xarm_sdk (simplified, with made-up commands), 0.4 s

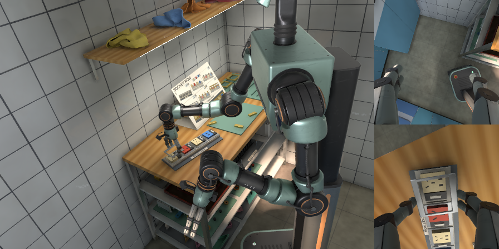R 527 -293 77, 0 0 -100, 60 -80 0, 75, tips 0 -46 146, 12 45 147, -12 47 146. L 385 249 216, 29 0 -96, -35 -93 -11, 126, tips 0 75 145, 12 -74 147, -12 -74 147. Base. Camera 284 859 1011, 11 -82 -56, -99 -3 -15
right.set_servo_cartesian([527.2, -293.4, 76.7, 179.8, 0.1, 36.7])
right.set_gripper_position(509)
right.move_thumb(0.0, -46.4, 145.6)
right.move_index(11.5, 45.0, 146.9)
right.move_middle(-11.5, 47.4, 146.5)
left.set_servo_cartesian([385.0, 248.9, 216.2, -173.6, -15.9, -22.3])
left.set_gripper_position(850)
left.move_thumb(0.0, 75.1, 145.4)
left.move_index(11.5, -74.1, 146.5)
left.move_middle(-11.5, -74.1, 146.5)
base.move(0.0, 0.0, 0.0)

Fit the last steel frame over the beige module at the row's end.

right.set_servo_cartesian([533.7, -284.6, 62.3, 179.3, -0.1, 36.2])
right.set_gripper_position(408)
right.move_thumb(0.0, -32.7, 144.5)
right.move_index(11.5, 34.5, 145.9)
right.move_middle(-11.5, 34.8, 145.8)
left.set_servo_cartesian([384.5, 248.5, 216.5, -173.6, -15.9, -22.3])
